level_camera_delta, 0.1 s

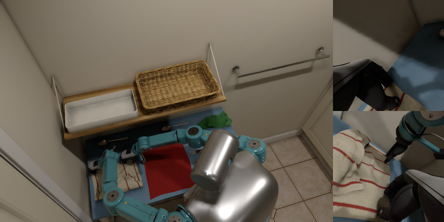R -271 1370 682, -2 100 0, -100 -2 7, 33, tips 14 23 124, 21 71 125, 4 71 126. L -443 1370 628, -1 100 0, 100 1 3, 34, tips 15 -22 125, 21 -72 125, 4 -71 126. Base. Camera 1386, -3 79 61, 100 3 0

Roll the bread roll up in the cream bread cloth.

R500504501500500500501t502499500i500500500m500500500 L499506499499500501499t499499500i500500500m500500499 B500500500
